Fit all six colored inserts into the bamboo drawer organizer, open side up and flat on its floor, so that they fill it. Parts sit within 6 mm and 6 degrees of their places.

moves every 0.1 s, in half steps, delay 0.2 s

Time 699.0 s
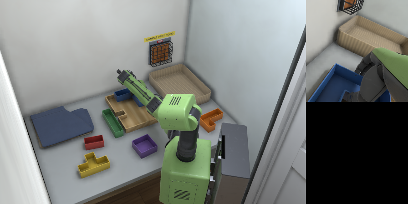C540 R482807638488597519588501548043t515517624i520574625m504575625r487575621e511765557

R500476500t500499500i500501500m500502500r500502500
R497454501502498501500t500498500i500503500m500503500r500503500
R484436498511490500500t500498500i500504500m500504500r500504500
R469434492519480496500t500493499i500508500m500507500r500508500
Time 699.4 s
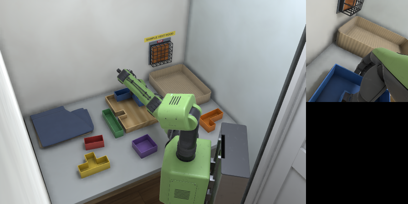C540 R482804638488597519588501547047t515514625i520576625m504576625r487576622e511764558

R450452479526468493500t500487499i500515500m500515500r500515500
R440472468531458491500t500482500i500521500m500521500r500521500
R435486453535452492500t500479498i500519498m500525498r500524498
R436490445534448494500t500480495i501520494m500521496r500520496
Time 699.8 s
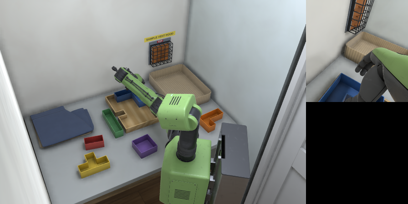C540 R475793636487594531579491561070t515504624i520589626m504588626r487589622e515766558

R439490436534444496500t500488495i501513495r500512496
R444490429534442496500m500505498
R445488425531438497500i500502499
R446486423529434496500
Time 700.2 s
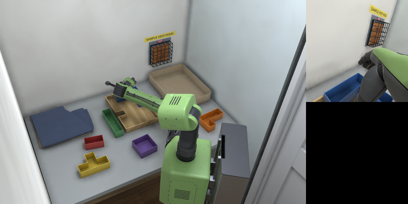C540 R462790624476585547550469581096t515482620i521612621m504613622r487612618e528772558

R444482418526432495500
R443482415522430493500
R440488417517432489500
R442492422511436487500e498380523
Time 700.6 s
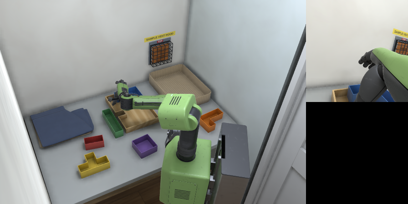C540 R451786608456576548508451587096t515481619i521612620m504613622r487613618e543764561

R441498421507440483500e472370517
R440502417504438478500e456376509
R440508412501440475500e441386498
R441510415502442473500e423382489
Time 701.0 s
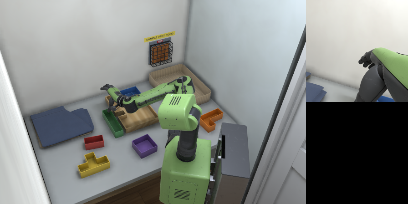C540 R440784593446577534470445578096t515481619i521612620m504613622r487613618e544739566

R446516417501446470500e412394479
R454518420500450468500
R465518431500458472500
R476516446499466476500
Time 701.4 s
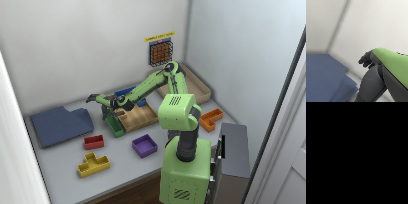C540 R428787572454588512428455553096t515481619i521612620m504613622r487613618e529716565

R486510464499480485500
R495504485500490494500
hold
hold
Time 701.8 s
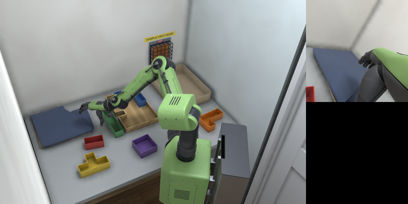C540 R424791561466594503413468537096t515481619i521612620m504613622r487613618e516705559

R500498500
hold
hold
R498498499
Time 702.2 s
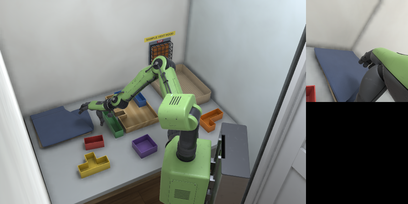C540 R424791562466594503413468536096t515481619i521612620m504613622r487613618e516705559

hold
hold
R501500498
B500500498
B500500491
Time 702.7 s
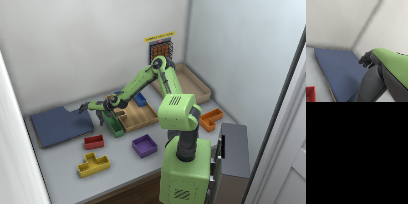C540 R424790561466594503413468536096t515481619i521612620m504613622r487613618e516704559

B500500482
B500500471
R501500503 B500500462
B500500453
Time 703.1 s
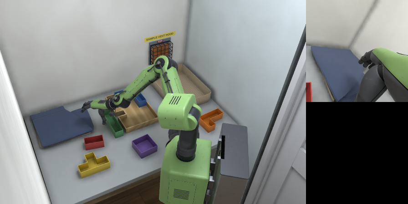C540 R428790565466594504414468539096t515481619i521612620m504613622r487613618e519704559

R502500501 B500500446
B500500439
R502500501 B500500433
B500500427
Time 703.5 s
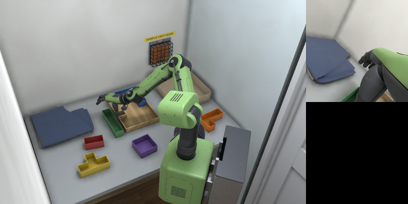C540 R447790581467594509420468551096t515481619i521612620m504613622r487613618e535705562

R502500501500502500500 B500500422
B500500418
B500500416
R501498498500500500500 B500500414
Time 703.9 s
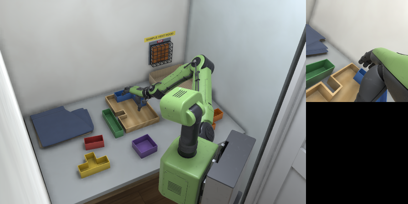C540 R480791599470594516433467567096t515481619i521612620m504613622r487613618e561705562

B500500414
B500500415
R500500500 B500500417
B500500420
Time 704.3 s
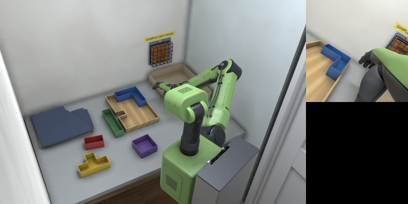C540 R516790609474594522449467580096t515481619i521612620m504613622r487613618e591705554

B500500424
R498500499 B500500429
B500500434
B500500441
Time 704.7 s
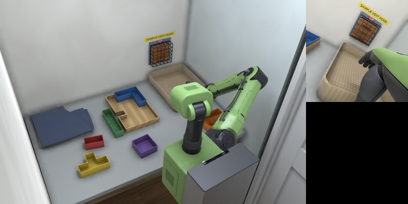C540 R562791611480594528471467590096t515481619i521612620m504613622r487613618e617705540

B500500449
R497498501 B500500458
B500500466
B500500475
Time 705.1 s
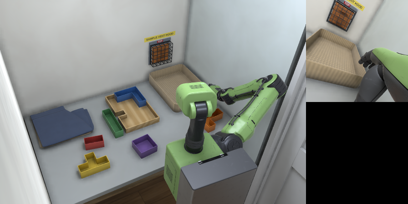C540 R587790606484594530485467593096t515481619i521612620m504613622r487613618e634705527

R498500499 B500500485
R496500500
R496500500
hold
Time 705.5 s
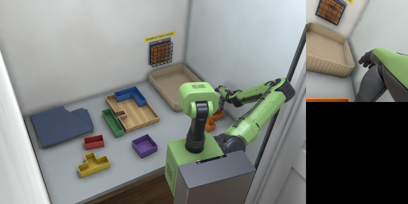C540 R600790602487594532492467594096t515481619i521612620m504613622r487613618e640705520

hold
hold
R483510493491488496500
R465522484481474495500
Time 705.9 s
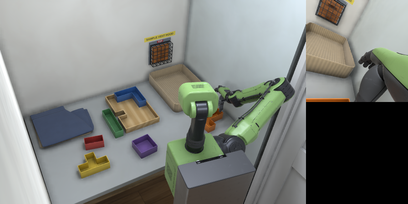C540 R600790603487594531492467594096t515481619i521612620m504613622r487613618e640704520

R451532470468462494500
R450536457462454494500
R457532445460454497500
R469526443463460501500
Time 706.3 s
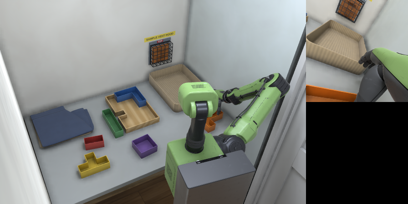C540 R592795597486598513472484595096t515481619i521612620m504613622r487613618e635702523

R480516452471468502500
R489510461480476501500
R493504478489488502500
hold
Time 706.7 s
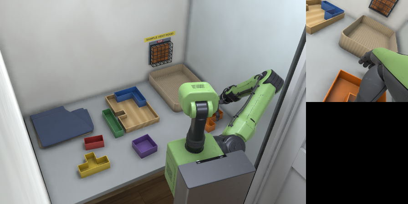C540 R586800586487598486447505585096t515481619i521612620m504613622r487613618e629700527

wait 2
R500500500
hold
R502502501
R502502501
R502502501
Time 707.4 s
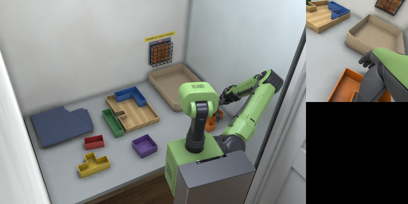C540 R586801584487597482445508583096t515481619i521612620m504613622r487613618e629700528

hold
hold
R499524497502500490500
R498546495503500482500
R496550494501500481500
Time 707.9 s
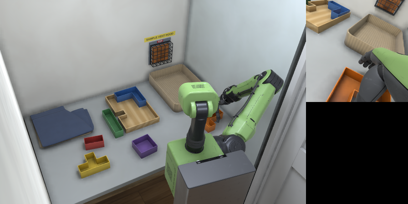C540 R586801584487598482445508583096t515481619i521612620m504613622r487613618e629700528

R497538497501500486500t500503502i500496502m500495502r500497502
R499520497t500504503i500496503m500495503r500496503
Ri500496503m500495503r500496503
Rt501505503i500494503m500495502r500495502
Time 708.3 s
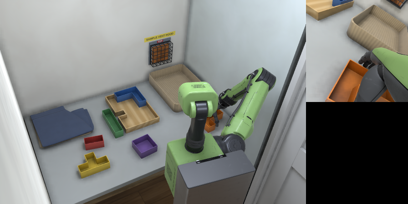C540 R586810583498599483446513583096t515482620i521612621m504612622r487613618e622702533

R500500500t501506503i500493503m500495501r500494501
Rt500505502i500496501m500495500r500494501
Rt500500501i500499500m500495500r500494500
Ri500502499m500495500r500495500
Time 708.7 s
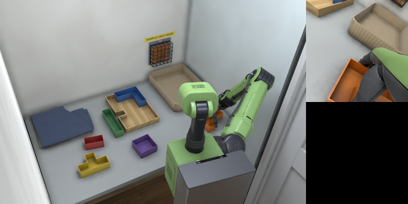C540 R586811583499599484446513583096t515487623i521606624m504605625r487606621e622702533

Rt500501500m500499500r500498500
Rt500518504i500494502m500497500r500498500
R500500500500500500500t500535505i499483504m500492501r500496501
Rt501546503i499477504m500486501r500493501
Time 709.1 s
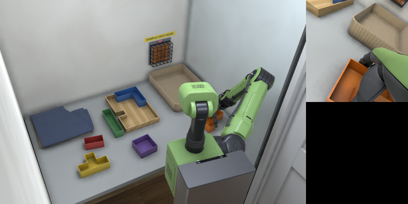C540 R587811583499599484446513583096t515486622i521606624m504601625r487600621e622702533

R500498500i499480503r501492501
R500482500499500508500t501549501i499476504m500481499
R501460503498498516500
R502432505493496523500t500548501i500477504
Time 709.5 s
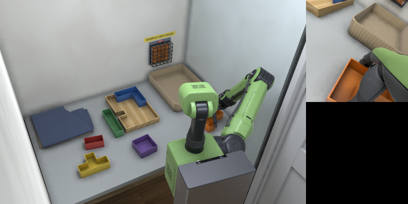C540 R586811583499599483446513583096t515490624i521602625m504601625r487601622e621702534

R500414506489492524500
R490412513490478509500
R483422521494462489500
R485442527497452475500
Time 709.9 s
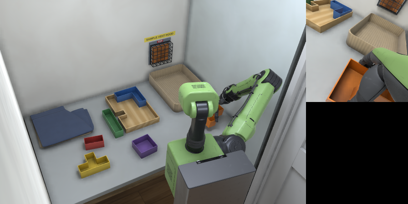C540 R586801583488597480443510582096t516489624i521602625m503600625r487600622e628699528

R494464528498454473500
R511480521498464482500t499549501m501483499r501492501
R521488517498476493500
R518494509499488497500
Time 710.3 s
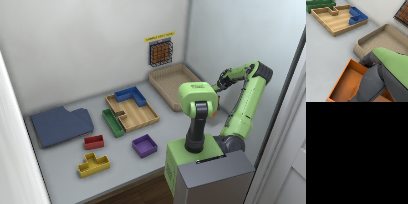C540 R584786588502596474425519563096t516489624i521602625m503600625r487600621e615692532

hold
hold
R498500499
hold
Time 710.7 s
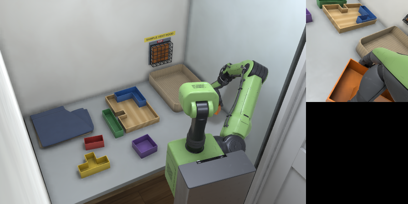C540 R588784591512596474417524551096t515489623i521602625m504600625r487600622e612693534

B500500505
B500500513
B500500525
B500500535
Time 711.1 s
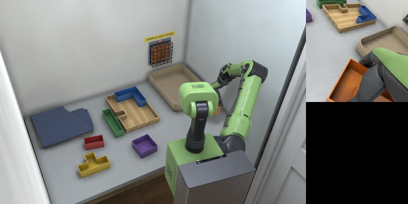C540 R588784591512596474417524550096t515489623i521602625m504600625r487600622e612693534

B500500545
R497498501t498549501i499478504m501483500 B500500553
B500500560
B500500567
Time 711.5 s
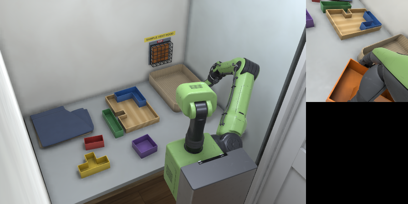C540 R573784594514596475413524543096t515489623i521602625m504600625r487600622e603693540

R496500499 B500500574
B500500579
B500500582
Rt501549502r500493501 B500500584
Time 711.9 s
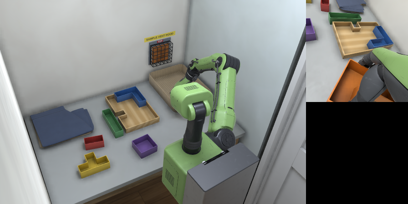C540 R543784596519596478406524526096t513489623i522603625m504599625r488599622e582693549

B500500585
B500500585
B500500583
Rt502550502i498479503 B500500580
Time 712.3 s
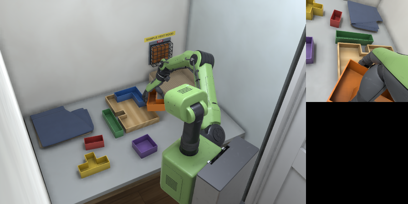C540 R505784591524596483403524502096t513488623i522602625m504599626r487599622e555693554

B500500576
B500500570
R500498500 B500500563
Rt503551502m501486499 B500500556
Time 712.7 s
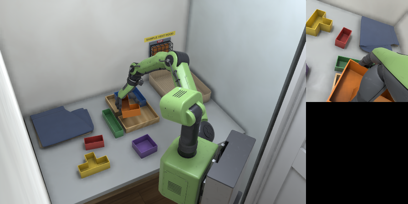C540 R470784577527596489405524480096t513487623i521603625m504598626r487598622e527693553

B500500548
R502500501 B500500538
B500500528
B500500518
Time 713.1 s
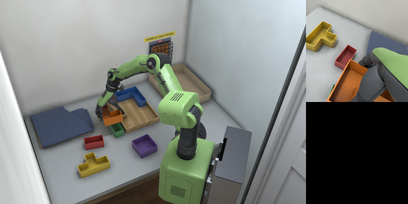C540 R448784563528596494410525464096t514487623i521603625m504598626r487598622e508693548

B500500509
R501498503
hold
R500500500
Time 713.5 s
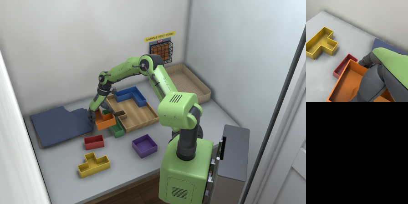C540 R441784557529596496412524459096t515487623i521603625m504598626r487598622e502693546

hold
hold
hold
R510492525498496499500
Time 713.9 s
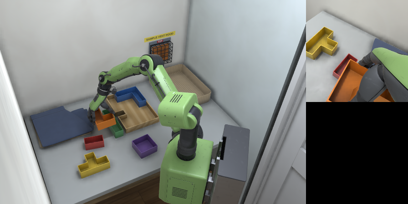C540 R441784557529596496412524459096t515487623i521603625m504598626r487598622e502693546

R521486556494494500500
R536480583491492501500
R550478597490492503500
R563476602490494503500
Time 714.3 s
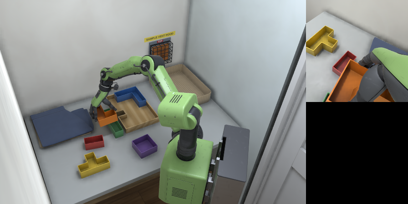C540 R444782564529596494413523456096t515487623i521603625m504598626r487598622e503695548

R572476601492496503500
R577474599495498507500
R581474594500498506500
R585474591502500507500t502551502i499480504
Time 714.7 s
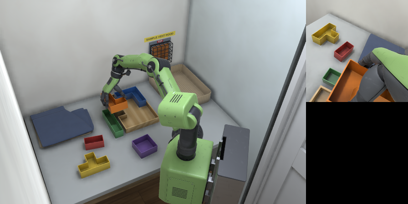C540 R457778585526596488414517451096t515487623i521603625m504598626r487598622e510704556

R585472585506500507500
R582472577509500505500
R575472566511500504500
R562476550510500502500
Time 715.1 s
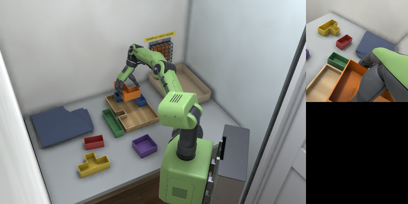C540 R474772603520597490414513451096t515487623i521602626m504598626r487598622e518712561

R546480535508500501500
R524488516
R507496505
hold
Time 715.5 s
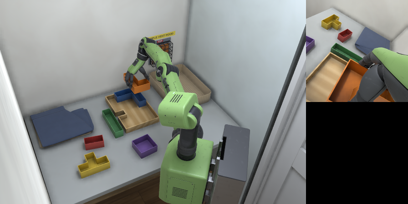C540 R485768613518598495413513452096t515487623i521602626m504598626r487598622e521717564

hold
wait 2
R498498499
hold
hold
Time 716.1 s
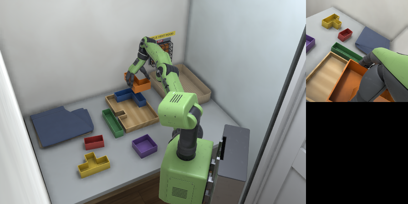C540 R486768613518598496413514452096t515487623i521602626m504598626r487598622e521718564

hold
R500502500
R500514500e498514499
R500530500t501552502i499482503e498532499
R500544500e498544499
